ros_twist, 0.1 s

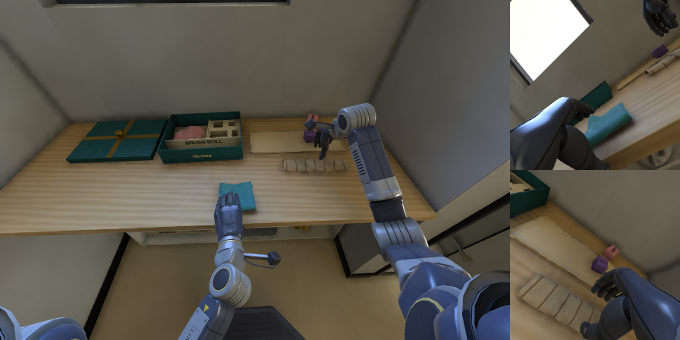R 628 -271 937, 0 0 -100, 100 -8 0, 50, tips 15 14 125, 21 79 125, 4 80 125, -13 79 122, -27 82 109. L 420 40 867, 62 4 -79, -78 -5 -62, 96, tips 15 10 124, 21 -104 125, 4 -105 126, -12 -105 122, -28 -100 105. Base. Camera 111 -5 1414, 67 -4 -74, -5 -100 0

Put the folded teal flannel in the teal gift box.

right_twist: {linear: {x: 0.000, y: 0.000, z: 0.000}, angular: {x: 0.00, y: 0.00, z: 0.00}}
right_gripper: {position: 0.050}
right_thumb: {thumb_x: 0.000, thumb_y: 0.000, thumb_z: 0.000}
right_index: {index_x: 0.000, index_y: 0.000, index_z: 0.000}
right_middle: {middle_x: 0.000, middle_y: 0.000, middle_z: 0.000}
right_ring: {ring_x: 0.000, ring_y: 0.000, ring_z: 0.000}
right_little: {little_x: 0.000, little_y: 0.000, little_z: 0.000}
left_twist: {linear: {x: 0.004, y: 0.003, z: -0.081}, angular: {x: 0.03, y: -0.11, z: -0.01}}
left_gripper: {position: 0.096}
left_thumb: {thumb_x: 0.000, thumb_y: 0.000, thumb_z: 0.000}
left_index: {index_x: 0.000, index_y: 0.000, index_z: 0.000}
left_middle: {middle_x: 0.000, middle_y: 0.000, middle_z: 0.000}
left_ring: {ring_x: 0.000, ring_y: 0.000, ring_z: 0.000}
left_little: {little_x: 0.000, little_y: 0.000, little_z: 0.000}
cmd_vel: {linear: {x: 0.000, y: 0.000}, angular: {z: 0.00}}
